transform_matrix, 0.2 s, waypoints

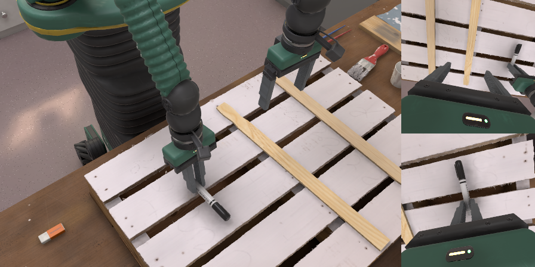R 591 -92 143, 20 4 -98, 16 -99 0, 15. L 569 140 310, -2 -1 -100, 7 -100 1, 96. Camera 1024 -367 1004, -51 33 -79, 51 86 3
right matrix: 0.966 0.159 0.204 0.591 0.155 -0.987 0.035 -0.092 0.207 -0.003 -0.978 0.143; gripper: 0.015
left matrix: 0.997 0.072 -0.015 0.569 0.071 -0.997 -0.009 0.140 -0.016 0.008 -1.000 0.310; gripper: 0.096

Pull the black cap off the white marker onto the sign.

right matrix: 0.938 0.287 0.197 0.580 0.280 -0.958 0.061 -0.088 0.206 -0.002 -0.979 0.159; gripper: 0.000
left matrix: 0.975 0.219 -0.047 0.558 0.218 -0.976 -0.026 0.124 -0.052 0.015 -0.999 0.296; gripper: 0.056
